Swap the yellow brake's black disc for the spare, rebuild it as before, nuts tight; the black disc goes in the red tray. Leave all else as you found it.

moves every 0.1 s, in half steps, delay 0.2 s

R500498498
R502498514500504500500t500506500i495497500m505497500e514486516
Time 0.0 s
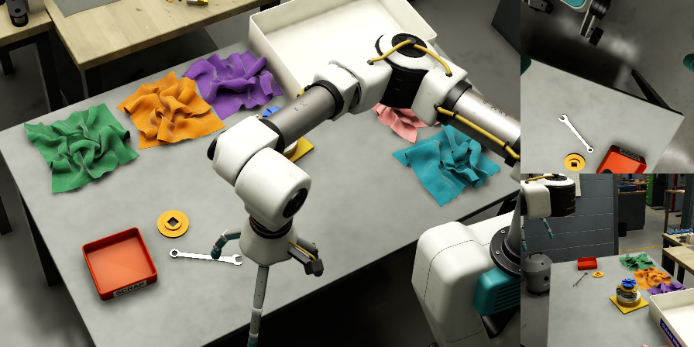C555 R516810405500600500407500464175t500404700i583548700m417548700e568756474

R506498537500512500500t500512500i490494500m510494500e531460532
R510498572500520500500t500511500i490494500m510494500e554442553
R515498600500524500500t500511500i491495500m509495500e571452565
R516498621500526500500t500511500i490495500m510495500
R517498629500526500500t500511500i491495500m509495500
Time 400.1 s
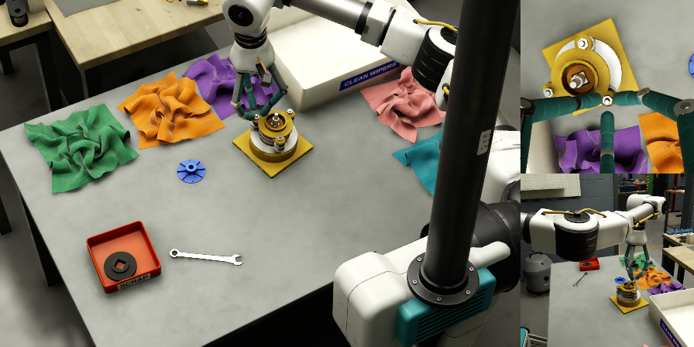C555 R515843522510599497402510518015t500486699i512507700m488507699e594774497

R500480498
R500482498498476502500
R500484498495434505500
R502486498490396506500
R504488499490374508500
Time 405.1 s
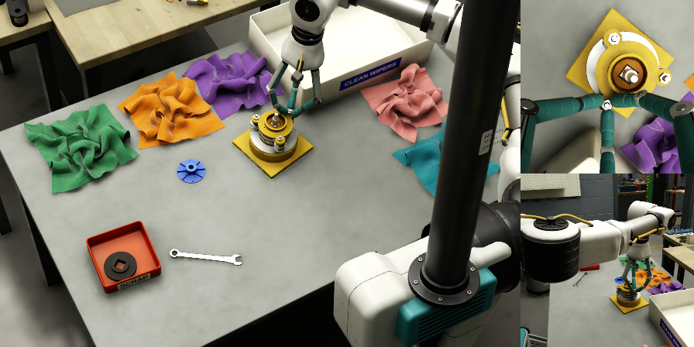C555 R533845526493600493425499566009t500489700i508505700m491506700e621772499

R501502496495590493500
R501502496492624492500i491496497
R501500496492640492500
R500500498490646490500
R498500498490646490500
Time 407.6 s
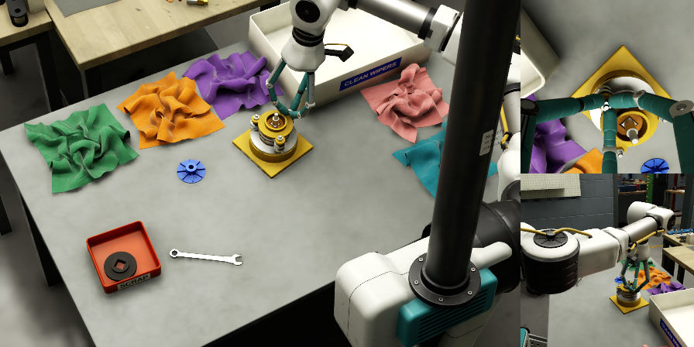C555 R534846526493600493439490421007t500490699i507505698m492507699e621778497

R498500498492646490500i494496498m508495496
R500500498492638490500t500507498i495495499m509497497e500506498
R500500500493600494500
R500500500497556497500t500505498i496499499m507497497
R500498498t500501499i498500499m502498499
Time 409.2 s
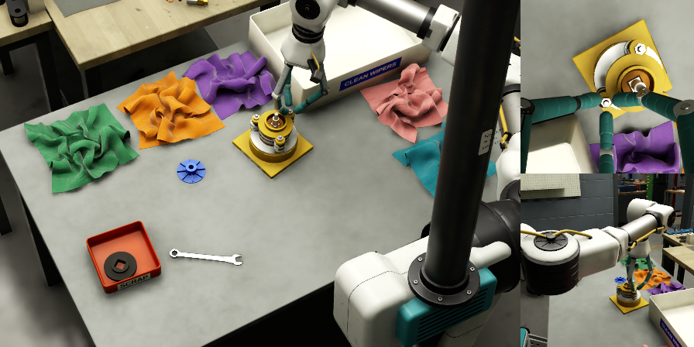C555 R533844526493600494404495527014t500486699i511507699m488506699e621779497

R500498498507390506500
R498496498508368508500
R498496498508360510500
R498496498510356510500
R500498498510356510500
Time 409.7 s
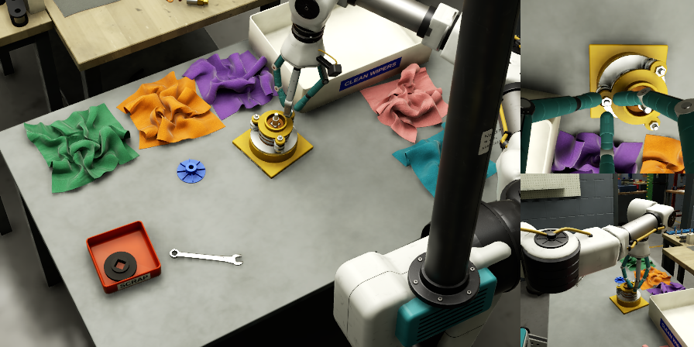C555 R533844526493600494406491468015t500486699i512507699m488507699e621778497

R500498498510354508500
R498498498510354508500
R498498498510354510500
R498498498510356510500
R500496498510356510500
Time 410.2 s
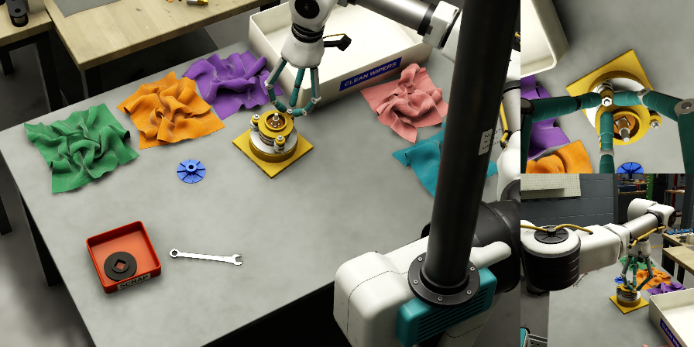C555 R533844526493600493481492402015t500486699i512507699m488507699e621776498

R500496498510356510500
R499496496510354510500
R499498496510354508500
R498498498510356508500
R498498498510356510500
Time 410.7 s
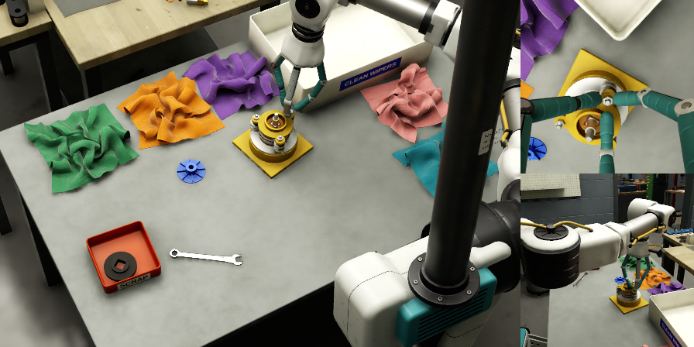C555 R533843526493600493574501433015t500486699i512507699m488507699e621775498

R500498498510356510500
R500498498510354510500
R500496498510354510500
R498496498510354510500
R498496498510356510500
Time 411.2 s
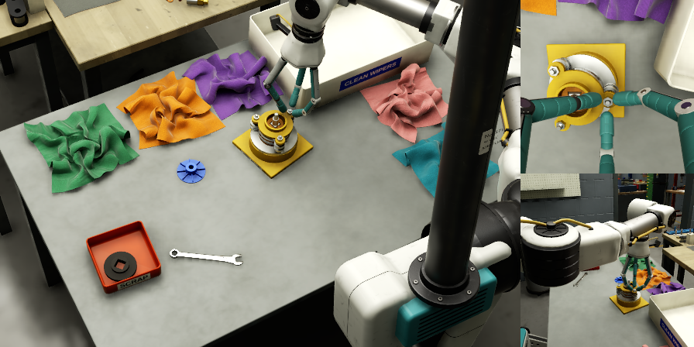C555 R533844526493600493595509530015t500486699i512507699m488507699e621774498

R498498498510356510500
R498498498510356508500
R500498498510356508500
R500498498510354508500
R501498496510354510500
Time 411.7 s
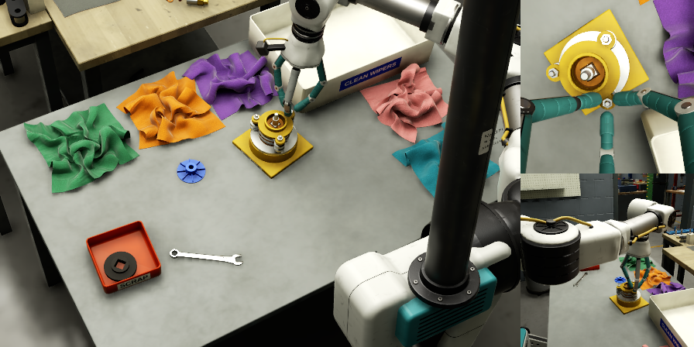C555 R533844526493600494522508597015t500486699i512507699m488507699e621773498

R500498498510354510500
R498496498508380508500
R498496498505424505500
hold
hold
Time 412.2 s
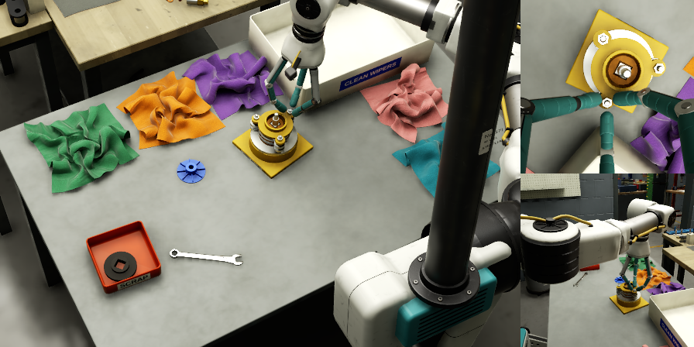C555 R533844526493600494432500573015t500486699i512507699m488507699e622772498

hold
hold
R500506498
R500514498500498498500t500502500i498499500m502499500
R500514498t500504500i496498500m504498500
R498508498m504498500
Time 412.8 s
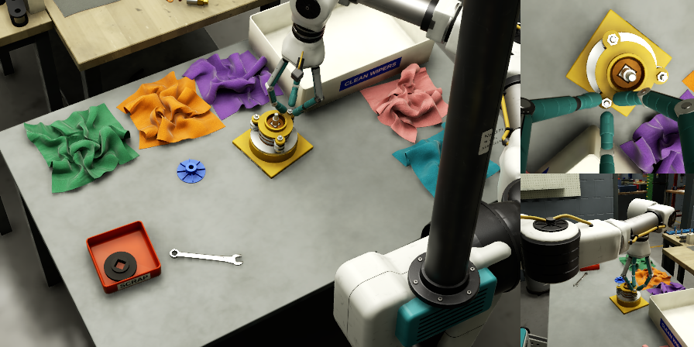C555 R533844526493600493426499567015t500486699i512507699m488507699e622772498

R498504498t500504500i501500500m504498500
R498502498500508500500t500502499i497498499m504498498
R498502498498546498500t500506497i492495497m509495496e500498500
R498502498495590495500
R498500498491624492500m507496497
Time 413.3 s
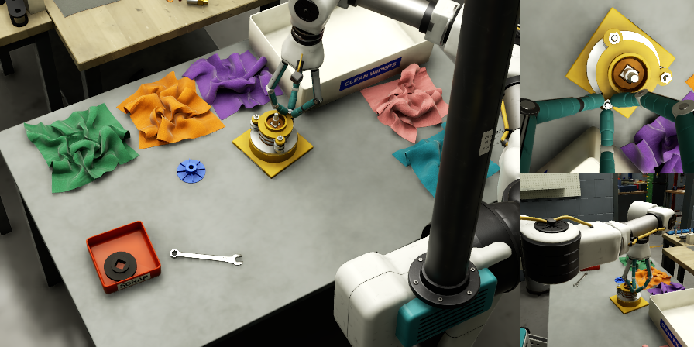C555 R533846526493600493426500567009t500489700i509505699m491505700e621773498

R498502498490640490500i492498498
R498502498490644490500
R501502496490646490500
R501502496492646490500m506494497
R501502496492646490500
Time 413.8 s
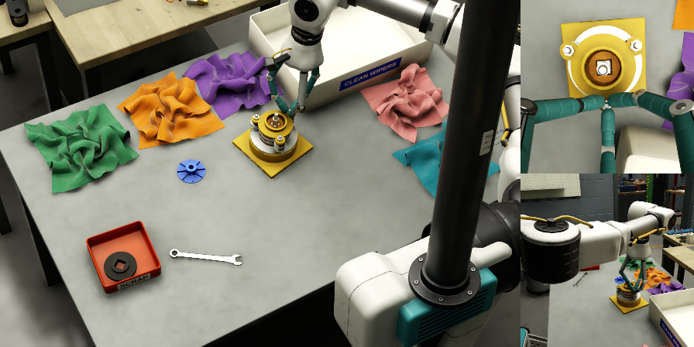C555 R533846526493600493495506600006t500491698i508503698m492506699e621773498

R500502498490646490500i492500497m506492497
R500502498490646490500
R499502496490648490500
R499502496490648490500
R499502496492646490500
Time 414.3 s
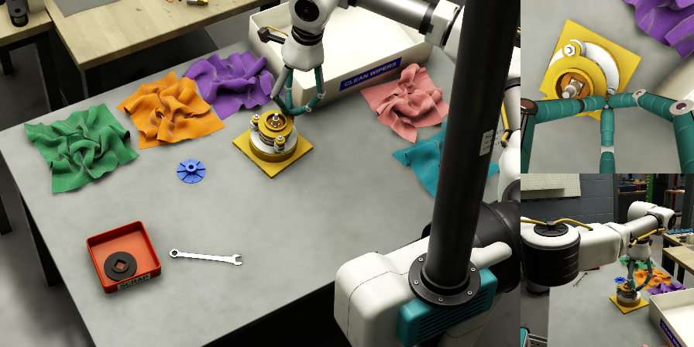C555 R533846526493600493583509554005t500492698i507503698m492505699e621774498

R499502496490646490500
R499502496490646490500
R498502498490646490500t500502500m507497498
R500504498490646490500t500502500i494498499m505499499
R500504498490648490500t500503499i496496499e500506500
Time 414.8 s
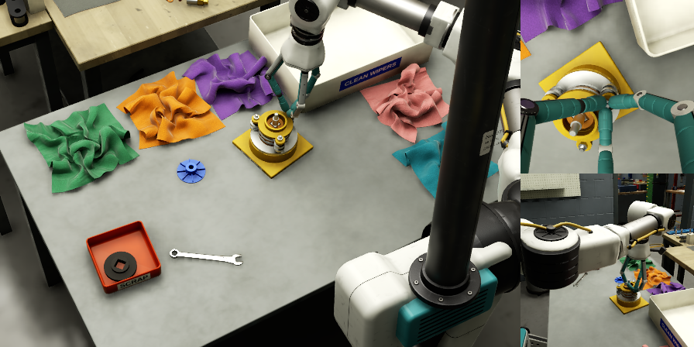C555 R533845526493600493589503455002t500493697i506505697m493501697e621776498

R501504496490648490500t500503499m505499498
R498504498490648490500
R498504498490646490500
R500504498490646490500
R501504496490646490500
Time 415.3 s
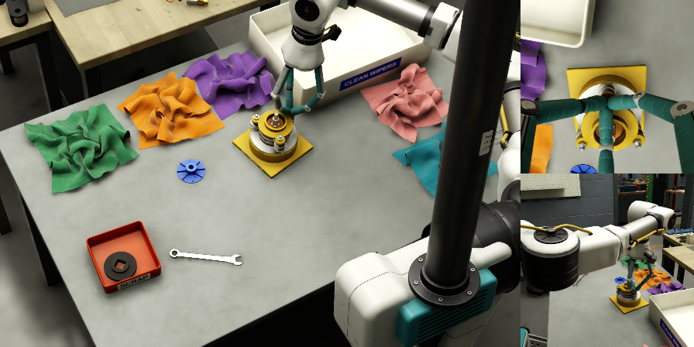C555 R533845526493600493507494400001t500493698i506504697m494502697e621777498

R501504496490646490500
R501504496490646490500
R501504496490646490500
R501504496490648490500
R499504496490640490500
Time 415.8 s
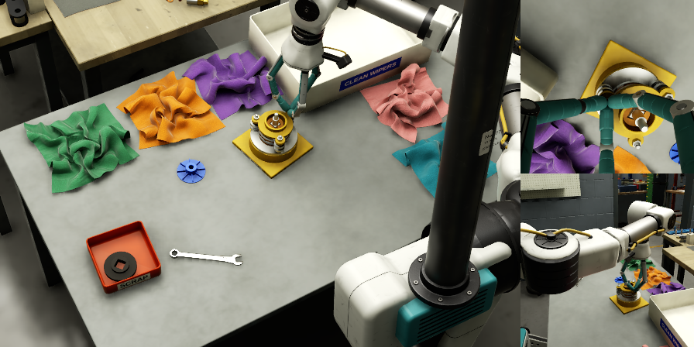C555 R533845526493600494418490444001t500493698i507503698m495502697e621778497

R499504496493602492500
Rm504498499
R499500496t500501500i497499499m501500500
R499498496t500496501i501502501m497502502
R499492496t500494502i505504502m494504503
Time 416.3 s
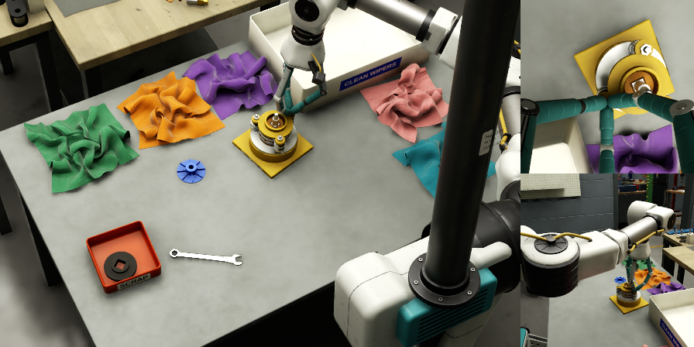C555 R533845527493600494403495524001t500493698i507503698m495502697e620780497

R499486496t500494502m493505503
Ri504503501m494504502
R500488498t500499500i501501500m498501500
hold
hold
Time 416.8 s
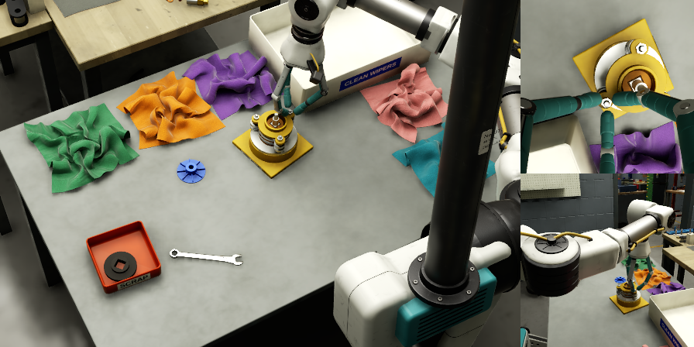C555 R533844526493600494404495526015t500486700i512507700m488507700e620780497

hold
R498498498502456502500
R498498498505408505500
R498498498508374508500
R500498498510360510500
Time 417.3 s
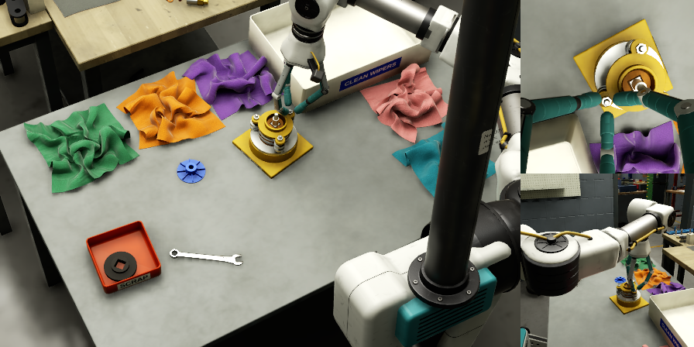C555 R533844526493600494402495522015t500486700i512507699m488507700e620779497

R500498498510358510500
R500496498510356510500
R498496498510356508500
R498498498510354508500
R499498496510354508500
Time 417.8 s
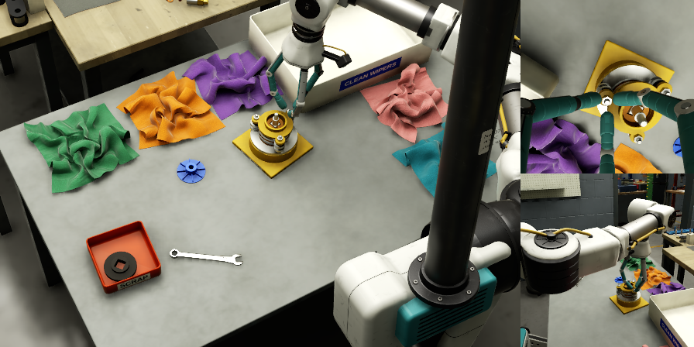C555 R533844526493600493427490433015t500486700i512507699m488507700e621778497

R500498498510356510500
R500498498510356510500
R500498498510356510500
R498498498510356508500
R498496498510356508500
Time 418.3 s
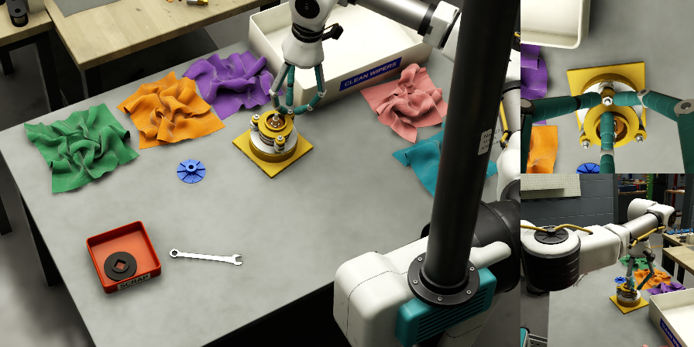C555 R533844526493600493521495402015t500486700i512507699m488507700e621776498

R498496498510354510500
R501498496510354510500
R500498498510354510500
R500498498510356508500
R498496498510356508500
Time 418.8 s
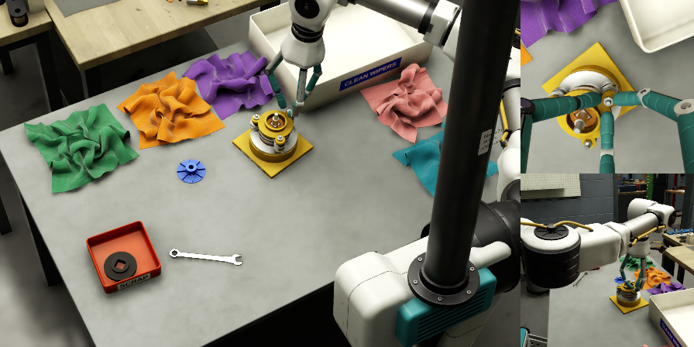C555 R533844526493600493595505468015t500486700i512507699m488507700e621775498

R498498498510356508500
R498498498510356510500
R498498498508356510500
R500496498508354510500
R498496498510354508500e500490502
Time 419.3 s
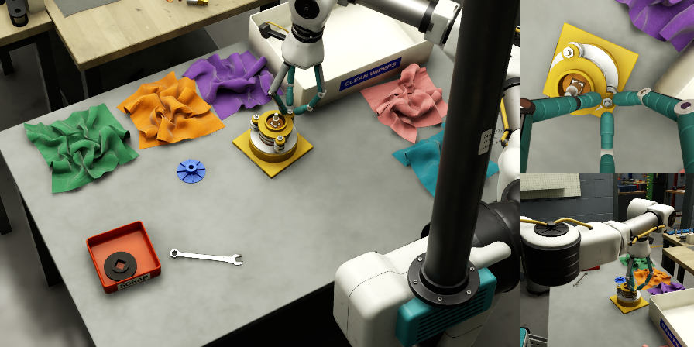C555 R533844526493600494575509565015t500486700i512507699m488507700e621774498

R498498498510354510500
R501498496510356508500
R500498498510356508500
R498496498508364508500
R498496498507400508500
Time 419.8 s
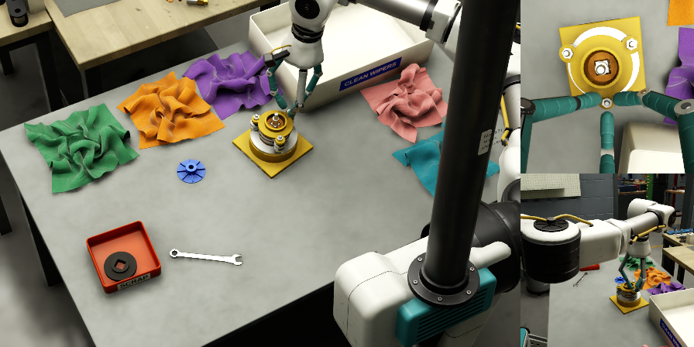C555 R533844526493600494481505598015t500486700i512507699m488507700e621772499

hold
hold
R500498498500494500500
hold
hold
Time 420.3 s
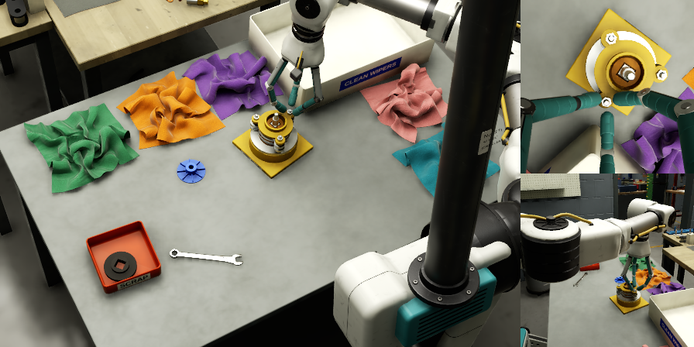C555 R533844526493600494427499568015t500486700i512507699m488507700e622772499

hold
R499506496500498500500
R499514496t500503500i498498500m503499500
R499516496t500505500i496497500m505497500
R498510498502498500500t500505500i496498500
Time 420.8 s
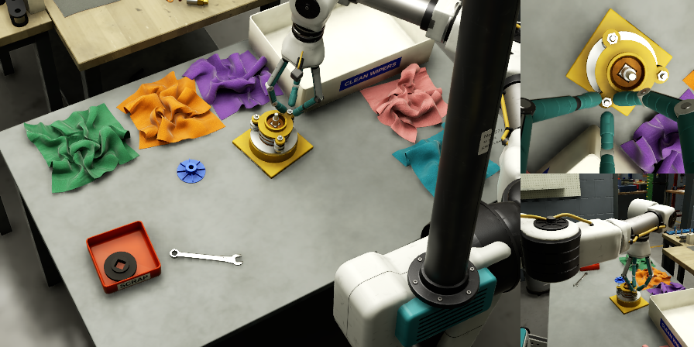C555 R533844526493600493426499567015t500486700i512507699m488507700e622772499

Rt500501500i501500500m501499500
R500504498500506498500t500505498i496498499m506497498
R500504498497546495500t500509496i492495496m511494495
R498502498493590492500i491494496m511494495
R498502498492624492500
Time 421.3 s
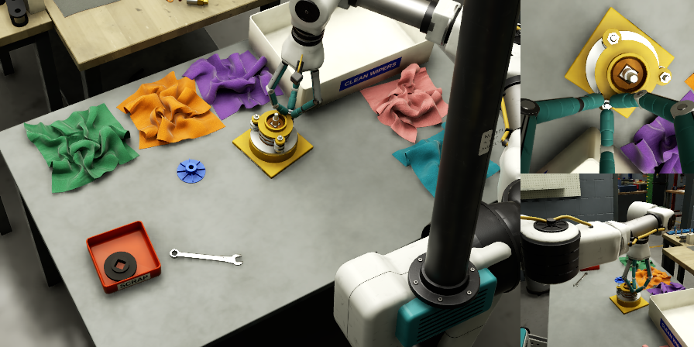C555 R533846526493600494427499568008t500490700i508505699m491505700e622773499

R499502496492640492500i492496498m510492496
R499502496490644490500i492498498m509490495
R499502496490646490500i493500499m506488496
R501502496490646490500t500505499i494501499m504486496
R501504496490648490500
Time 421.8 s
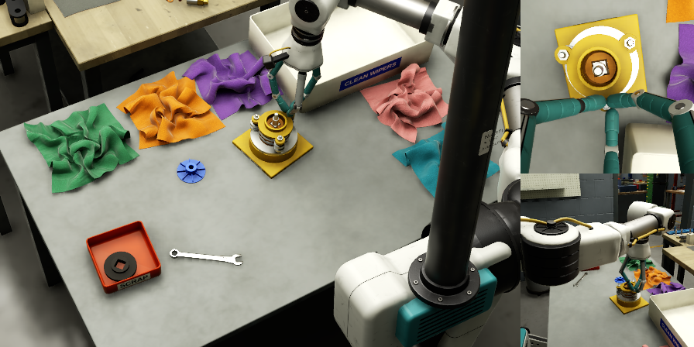C555 R533846526493600494505507600003t500492698i507502698m495508699e621773498

R501506496490648490500
R499506496490646490500t500506498i494496498m508497498
R499506496490646490500e498506498
R499506496490646490500
R498506498490646490500
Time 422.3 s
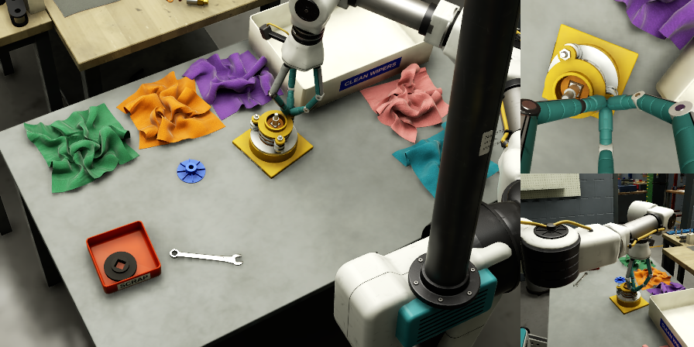C555 R533845526493600493589509545001t500493698i505504698m494502698e621775498

R500506498490648490500
R500506498490648490500
R500506498490648490500
R501506496490646490500
R501506496490646490500
